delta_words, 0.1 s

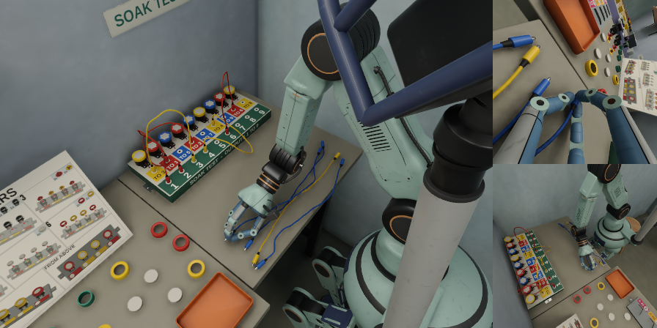R -58 757 407, -60 54 -59, -80 -43 42, 6, tips 0 -9 146, 11 4 145, -7 8 146. Base. Camera 781, -2 76 65, 100 3 0

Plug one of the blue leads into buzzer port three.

R up 9 open 7t500521487i475488482m523482481 B500500500
